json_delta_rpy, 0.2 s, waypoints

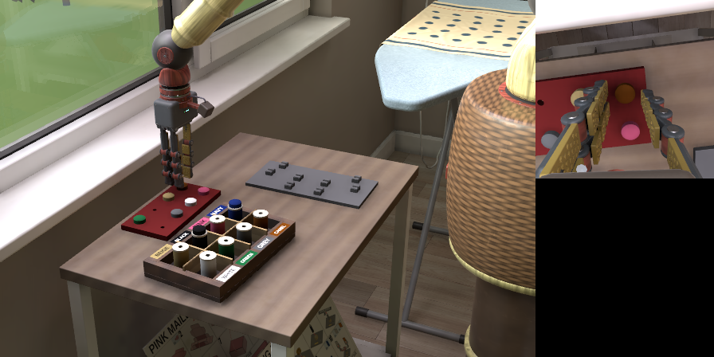R 755 145 790, -1 0 -100, -10 -99 0, 37. Camera -85 1468 1541, 39 -81 -44, -90 -43 -1

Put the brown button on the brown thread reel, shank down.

{"arm": {"position": {"x": 1.1, "y": -0.5, "z": -11.1}, "rotation": {"roll": 0.1, "pitch": -0.2, "yaw": 0.0}}}
